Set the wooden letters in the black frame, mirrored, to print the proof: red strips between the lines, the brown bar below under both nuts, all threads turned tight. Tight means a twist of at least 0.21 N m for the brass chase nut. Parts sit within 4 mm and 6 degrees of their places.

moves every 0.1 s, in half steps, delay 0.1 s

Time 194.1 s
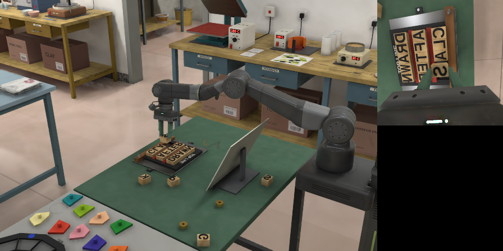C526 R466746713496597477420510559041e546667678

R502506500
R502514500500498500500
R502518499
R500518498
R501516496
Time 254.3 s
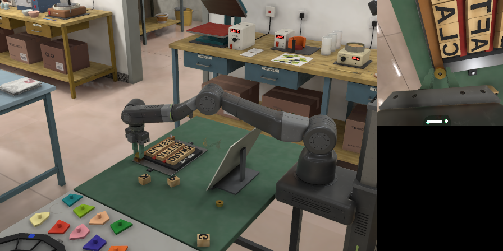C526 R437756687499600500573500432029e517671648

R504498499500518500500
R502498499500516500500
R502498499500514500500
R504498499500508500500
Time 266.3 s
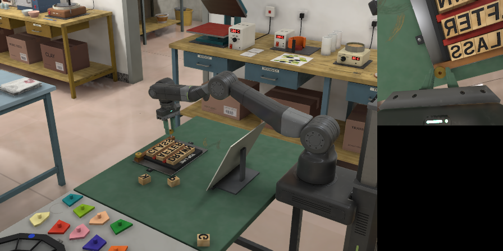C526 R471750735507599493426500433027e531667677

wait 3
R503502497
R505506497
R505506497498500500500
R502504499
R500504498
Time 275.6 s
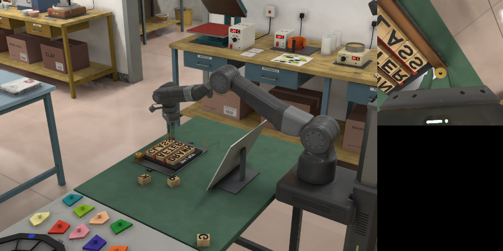C526 R471754735500600499453501588035e533660675

R502498499502382500500
R500498498502382500500
R500498498500380500500
R502498500500390500500
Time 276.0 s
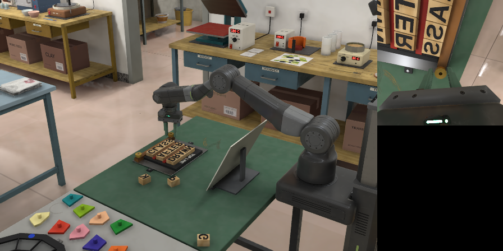C526 R471754734500600500402500520035e533660675

R502498500500406502500
R502498499500434502481
R502498499500468500500
hold
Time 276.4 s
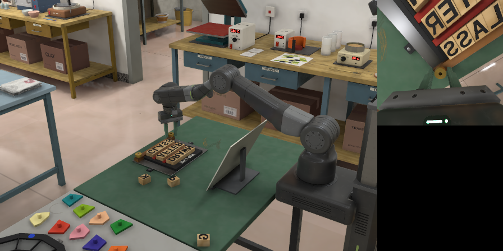C526 R471755735500600499408500460033e533660675

hold
hold
hold
R502498499500520500500
R502498499500550500500
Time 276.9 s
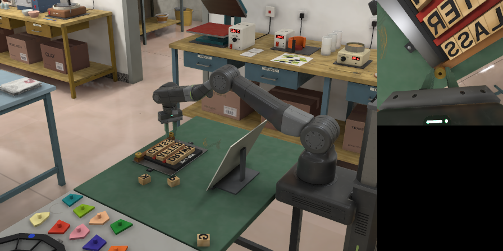C526 R471754735500600499408500461027e533660675

R502498499500580500500
R502498499500604500500
R502498499500616500500
R502498499500618500500
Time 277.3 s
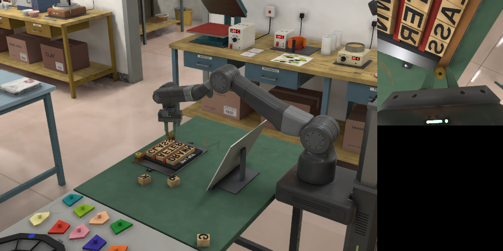C526 R471754735499600500403500524027e533660675

R504498499500618500500
R504498499500618500500
R504498499498618500500
R505498497498620500500
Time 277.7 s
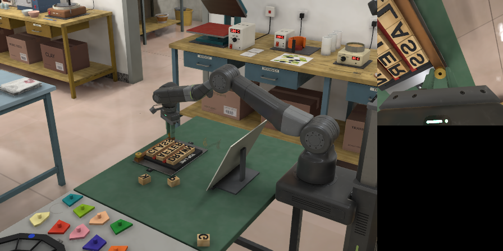C526 R471755735499600500457500590027e533660675

R505498497498620500500
R505498497498618500500
R505500497498618500500
R505500495498620500500
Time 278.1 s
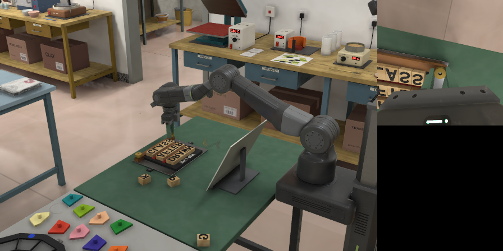C526 R471755735499600500543500590027e533660675

R505500495498620500500
R505500495498618500500
R505500495498618500500
R503500495498620501500
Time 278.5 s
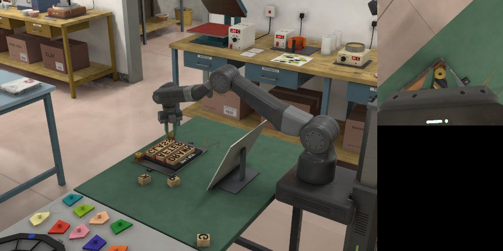C526 R471755735500600501597500523027e533660675

R503500495498620501500
R503500495498618501500
R501500494498618501500
R501500494498618501500
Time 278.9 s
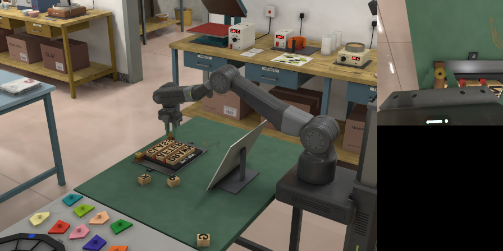C526 R471755735500600500579500439027e533660675

R501500494500618502500
R501500496500620502500
R501500496500610500500
R501500496500594500500
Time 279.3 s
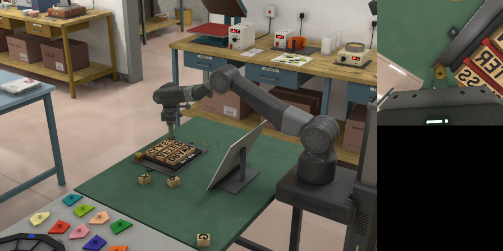C526 R471755735500600500503500400027e533660675

R501500496500566502500
R500500498500532500500
hold
hold
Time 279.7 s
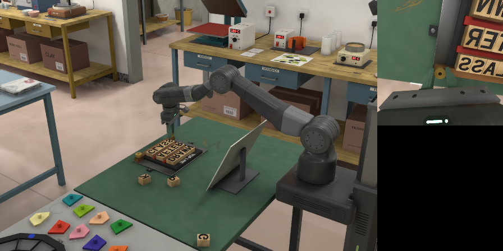C526 R471755735500600500464500407027e533660675

R500500498500498502510
R500500498500498502508
R500500498500500500500
hold
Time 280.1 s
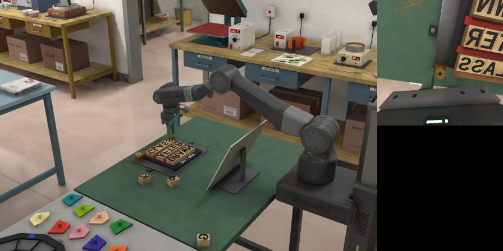C526 R471755735500600500464500407027e533660675

hold
hold
R502496499500494500500
R502496499500466500500
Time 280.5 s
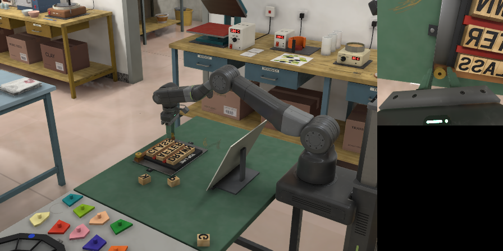C526 R471755735500600500464500407035e533660675

R502496499500434500500
R502498499500406502500
R502498499500390502500
R502498500500384500500
